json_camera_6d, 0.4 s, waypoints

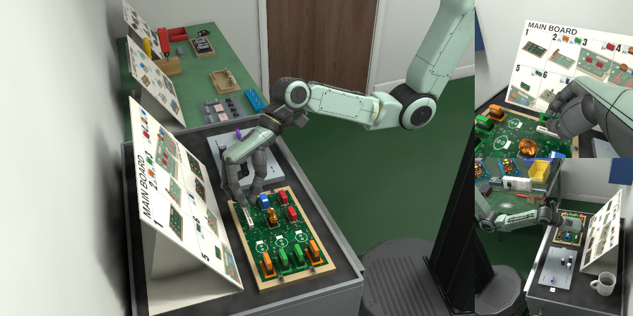R 21 92 938, 7 98 16, -98 10 -19, 0, tips 20 47 148, 30 65 150, 8 65 149, -14 52 68. Camera 710, -8 -79 -61
{"arm": {"position": [0.021, 0.092, 0.938], "rotation": [0.201, 0.147, -0.969, -0.977, 0.096, -0.188], "gripper": 0.000, "thumb": [0.020, 0.047, 0.148], "index": [0.030, 0.065, 0.150], "middle": [0.008, 0.065, 0.149], "ring": [-0.014, 0.052, 0.068]}}

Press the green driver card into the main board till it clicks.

{"arm": {"position": [0.022, 0.103, 0.946], "rotation": [0.201, 0.144, -0.969, -0.978, 0.092, -0.189], "gripper": 0.000, "thumb": [0.021, 0.062, 0.142], "index": [0.029, 0.057, 0.147], "middle": [0.007, 0.057, 0.146], "ring": [-0.014, 0.052, 0.068]}}
